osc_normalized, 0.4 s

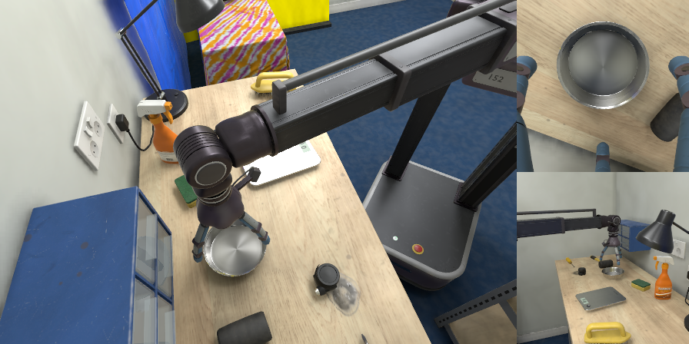R 787 -427 122, 0 0 -100, 69 73 0, 142, tips 0 -82 147, 71 41 147, -71 41 147. Camera 958 -187 693, -47 -38 -80, -54 84 -8

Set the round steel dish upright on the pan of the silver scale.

[0.000, 0.000, -0.143, 0.000, 0.000, 0.000, -1.00, 0.000, 0.000, 0.000, 0.000, 0.000, 0.000, 0.000, 0.000, 0.000]
